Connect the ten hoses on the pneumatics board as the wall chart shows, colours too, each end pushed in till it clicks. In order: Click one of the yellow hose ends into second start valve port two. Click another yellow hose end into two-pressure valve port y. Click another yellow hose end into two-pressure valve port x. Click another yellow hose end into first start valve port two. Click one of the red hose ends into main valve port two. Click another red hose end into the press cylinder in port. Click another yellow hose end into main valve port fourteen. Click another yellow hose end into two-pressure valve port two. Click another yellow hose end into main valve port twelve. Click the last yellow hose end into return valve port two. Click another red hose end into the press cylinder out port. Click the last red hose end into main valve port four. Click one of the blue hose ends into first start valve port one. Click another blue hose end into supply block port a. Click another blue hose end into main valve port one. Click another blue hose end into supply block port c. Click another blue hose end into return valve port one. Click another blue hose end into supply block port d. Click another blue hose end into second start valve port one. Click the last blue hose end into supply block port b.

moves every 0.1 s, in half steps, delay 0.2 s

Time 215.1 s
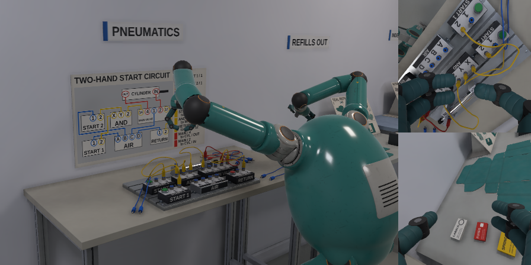C514 R634607780528545585582535454070t500455644i512543645m488543645e686560748 L487600655500600500402500520021t500520630i512482630m488482631e500567585

B513530500
B514533500
B514535500
B515536500
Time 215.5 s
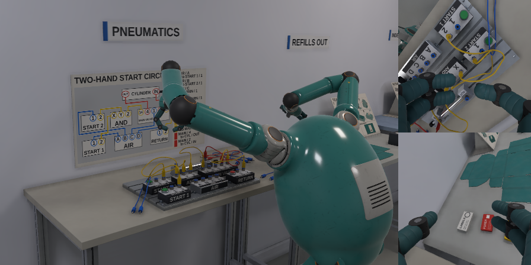C514 R623607777528545585582535454070t500455644i512543645m488543645e674560745 L477600652500600500402500520021t500520630i512482630m488482631e489567582

B515536500
L500500500 B515536500
B515536500
B515534500
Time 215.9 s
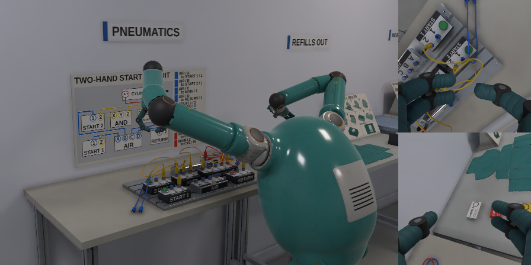C514 R605607771528545585582535454070t500455644i512543645m488543645e658560740 L458600646500600500402500520021t500520630i512482630m488482631e472567577

B514532499
B512529499
B510525500
B509521500
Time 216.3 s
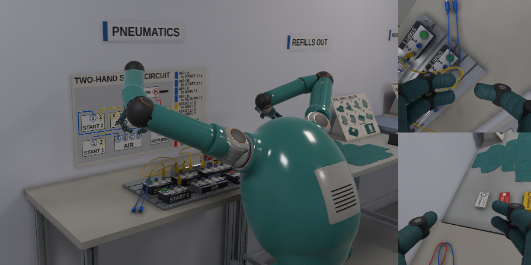C514 R589607767528545585582535454070t500455644i512543645m488543645e642560736 L442600642500600500402500520021t500520630i512482630m488482631e457567573

B507517500
B505512500
B503506500
hold
